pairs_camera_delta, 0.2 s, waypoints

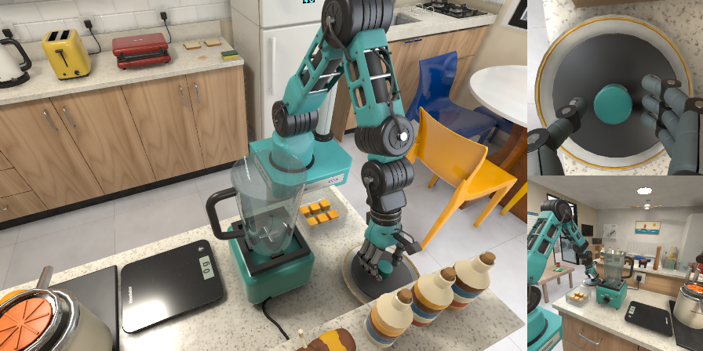R 274 206 639, 14 92 37, -93 25 -26, 49, tips 0 -32 122, 19 30 123, 0 31 123, -19 30 123. Camera 1546, -1 -73 -68

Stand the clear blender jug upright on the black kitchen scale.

position x=-3 y=-14 z=-8 grip=-1 thumb thumb_x=+0 thumb_y=+1 thumb_z=+0 index index_x=+0 index_y=+0 index_z=+0 middle middle_x=+0 middle_y=+0 middle_z=+0 ring ring_x=+0 ring_y=+0 ring_z=+0
